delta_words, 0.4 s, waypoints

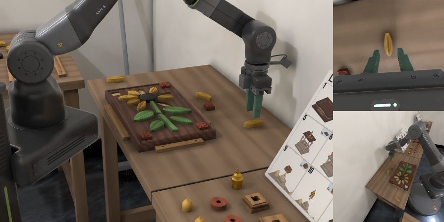R 255 624 1294, 0 100 0, 27 0 -96, 38. Camera 679, 0 44 90, 100 0 0

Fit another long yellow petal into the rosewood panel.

R down 33 near 1
